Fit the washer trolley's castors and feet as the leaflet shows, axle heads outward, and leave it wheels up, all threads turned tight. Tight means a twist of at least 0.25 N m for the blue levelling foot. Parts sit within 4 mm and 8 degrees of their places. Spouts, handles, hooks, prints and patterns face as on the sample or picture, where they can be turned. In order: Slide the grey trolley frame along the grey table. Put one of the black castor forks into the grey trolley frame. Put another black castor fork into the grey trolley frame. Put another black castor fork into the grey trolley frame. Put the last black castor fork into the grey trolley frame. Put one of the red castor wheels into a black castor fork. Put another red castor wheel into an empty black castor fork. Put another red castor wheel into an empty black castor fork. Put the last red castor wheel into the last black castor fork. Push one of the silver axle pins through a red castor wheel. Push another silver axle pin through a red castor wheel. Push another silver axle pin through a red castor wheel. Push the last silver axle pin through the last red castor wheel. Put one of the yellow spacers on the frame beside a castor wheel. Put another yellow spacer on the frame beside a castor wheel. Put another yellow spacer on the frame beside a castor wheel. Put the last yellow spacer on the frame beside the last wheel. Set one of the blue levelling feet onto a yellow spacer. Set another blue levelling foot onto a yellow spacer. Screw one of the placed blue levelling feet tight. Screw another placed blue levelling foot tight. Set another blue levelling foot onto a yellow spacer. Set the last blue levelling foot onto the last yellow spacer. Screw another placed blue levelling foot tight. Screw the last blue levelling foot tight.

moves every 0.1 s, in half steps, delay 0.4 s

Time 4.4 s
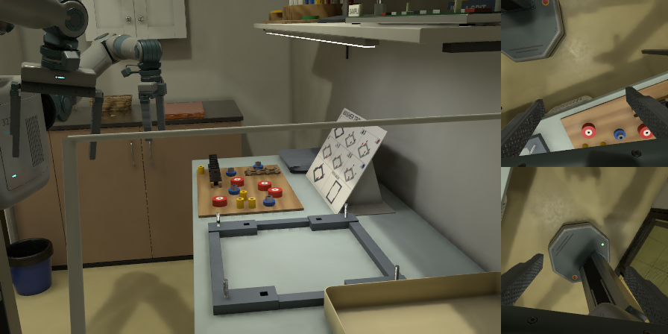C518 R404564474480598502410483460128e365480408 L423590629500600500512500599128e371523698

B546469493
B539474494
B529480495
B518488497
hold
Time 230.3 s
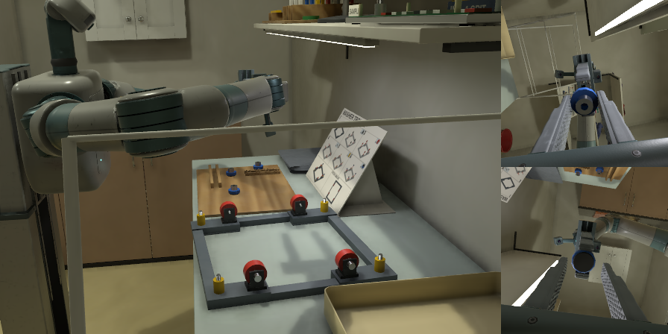C518 R501548568489512599401500489054e461538431 L500548572511488401499401512040e445581705

R494502522 L496498500
hold
hold
hold
R498498500500500500460
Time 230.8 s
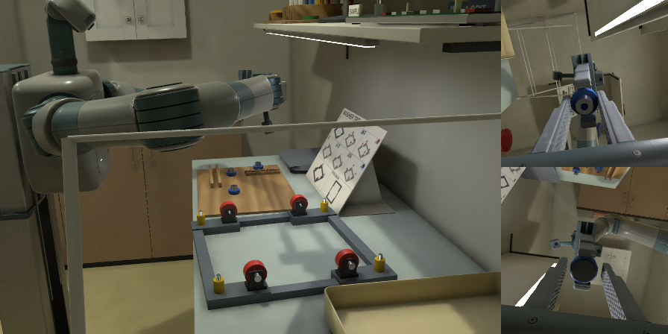C518 R500549578488513598401499488054e466537436 L500548573511488401499401512040e445581705

R498498500500500500460
R498498500500500500460
R496498500500500498490
R496498500500500498490
R496498500500500500490
hold
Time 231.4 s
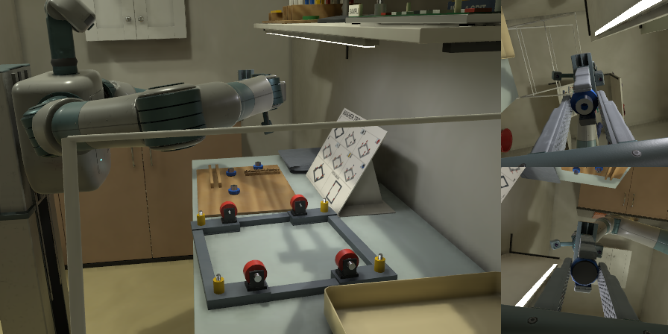C518 R500549578488513598401499488040e467537437 L500548572511488401499401512040e445581705

hold
hold
hold
L498498502500500500514
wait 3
R499496488 L497500512
R501494468 L493502533
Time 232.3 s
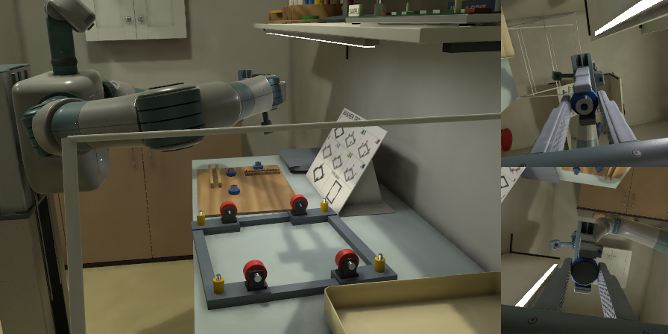C518 R500549578489513599401499489040e467537437 L500548572511488401499401512042e445581705

R512506457495492491500 L490516565506498501500
R528534462484480478500 L485534595518498504500
R545568486471464465500e550476563 L481558619531496509500
R561596516460454456500e580466608 L479580635545494512500
R567612534455448449500e595464642 L477594640553492515500
R570618543453446445500e593466661 L474598644559492516500
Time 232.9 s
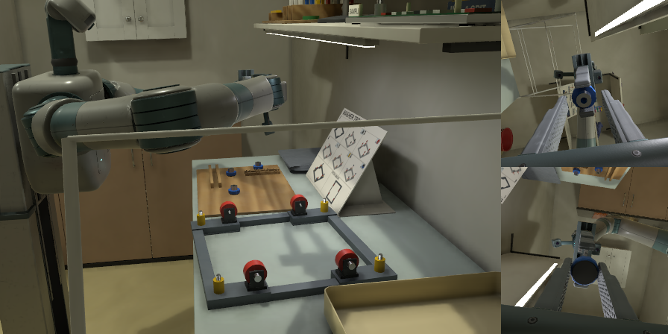C518 R500549575488513598401499488040e465538435 L500549576511488401499401512054e442581708

R572618541453446445500 L473598642561492516500
R575616539453446445500 L473598642561494516500
R577616537453446445500 L472598644561494516500
R579616538455446444500e549494687 L474598646561492516500
R581614538455446444500 L474598646561492514500
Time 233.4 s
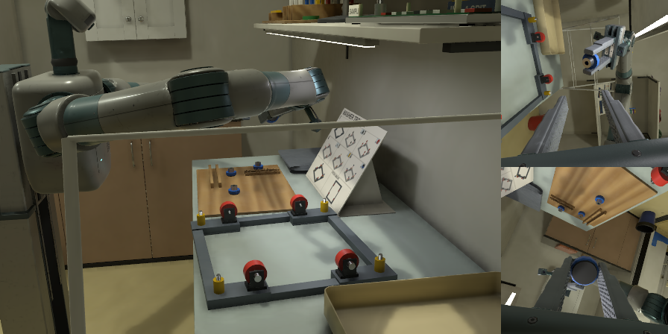C518 R513568576467545583414522453040e479532456 L495566605515521403508402480054e421567724

R583612536453446443500 L472596646561492514500
R587610536453446443500 L470594646561492516500
R589610537453446443500 L472592648561492516500
R585608534457448446500 L472592648563492516500e487490505
R573608531462454452500 L472590650563494516500e492494501
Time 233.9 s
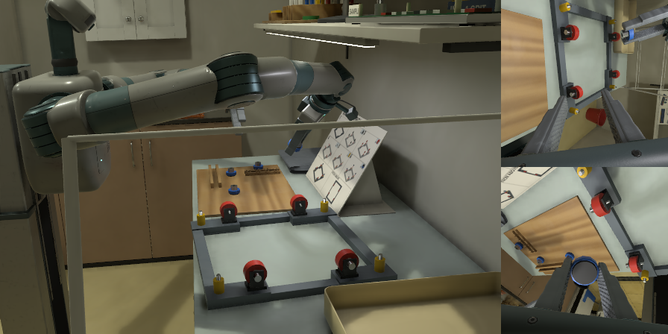C518 R530594584465581547453528416040e492530494 L490588637516562423521422442054e405559730

R556596521473466463500 L470588650563494516500e496496502
R533582513484480478500 L470586650561492516500e498504500
R514554505 L473588636557492513500e502506500
R502528500498498496500 L479594615549494511500
L484590581535498509500
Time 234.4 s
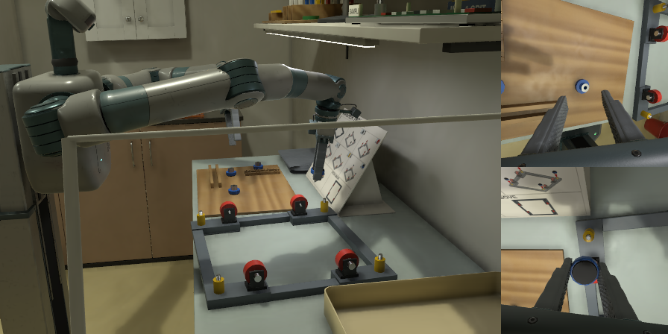C518 R549618592491599507497507400040e492538531 L483609670510590459533458416054e399556732

L490578545520500506500
R496498498 L494554518510500503500
L498528504
L500508498502500498500
hold
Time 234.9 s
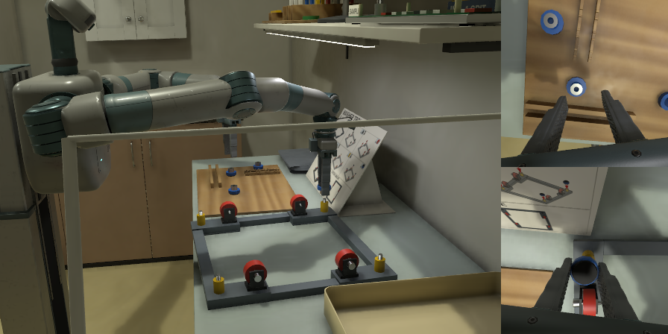C518 R553630594500600499506499400040e491545538 L478629699501600496541496409054e398558732

hold
L498498498
hold
hold
R497496494 L498496496
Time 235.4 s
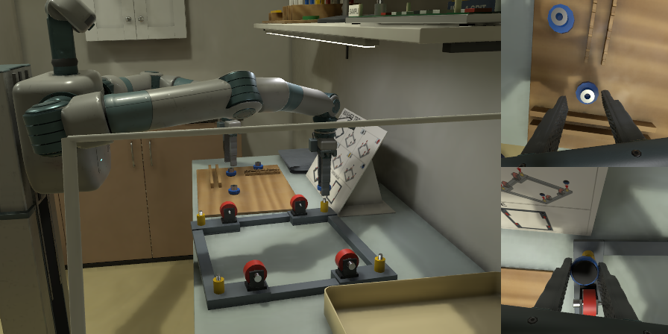C518 R553630594500600500506499400040e491544538 L477636701500600500541500409054e398560732

L500496496
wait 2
L498498498
hold
R496500498
R497506494 L496510496
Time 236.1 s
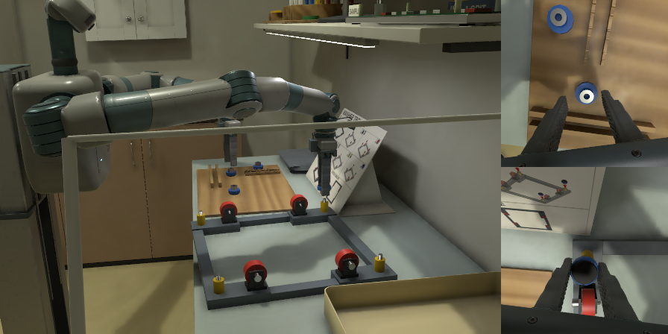C518 R553630594500600500506500400040e491544537 L477636701500600500541500409054e399560732

R495514489502500498500 L497524494
R495518487 L497540494
R497520492 L499546494500498500500
R498518496 L498544496
R498516498500504500500 L498536498
R498514498500538500500 L498522498
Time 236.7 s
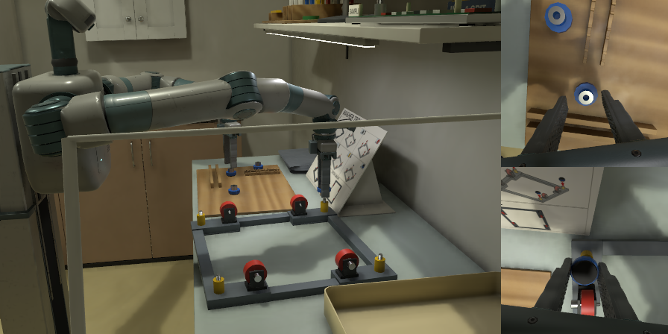C518 R553631593500600500506500400040e491545537 L477639701500600500541500409054e399560732

R498514498500582500500e496508520 L500510498500500500460
R498514498500616500500e494502522 L500502498500500500460
R496514498500628502500 L500498498500500500460
R496512502502630502500 L500486498
R496502502502628500500 L498472498
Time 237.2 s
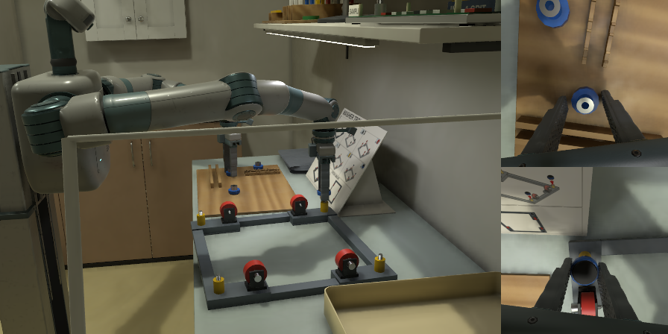C518 R553633593501600500494500400040e492546536 L477647700500600500542500409051e400563732

R496502500500628500500 L498454498
R496502500500628498500e499514508 L498442498
R496502500500628498500 L498442500
R496502500500630498500 L498450498
R496502500500632498500e500518504 L498466498
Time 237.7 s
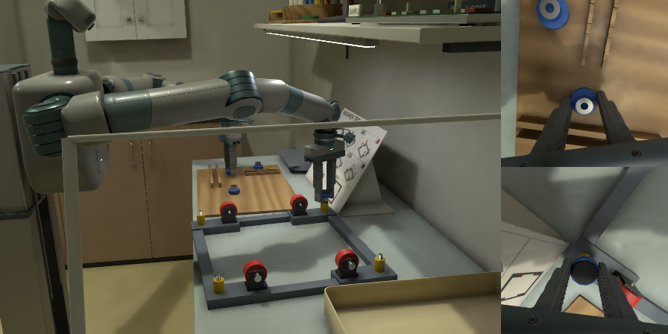C518 R554635593500600499416500446040e491544538 L477645700500600500542500409040e400563732

R496502500500634498500
R496502498500634498500
R496502498500632498500
R496502498498632498500
R494502497498632500500
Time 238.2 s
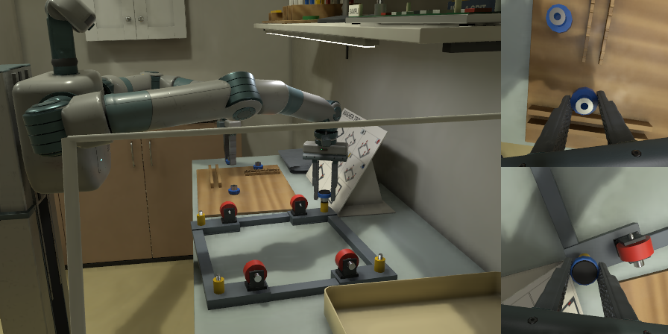C518 R554635593500600499408500539040e491545539 L477635700500600500542500409040e398560732

R494502497498632500500
R494502497498630500500
R494502497498602500500e497510508
R494502497498560500500
hold
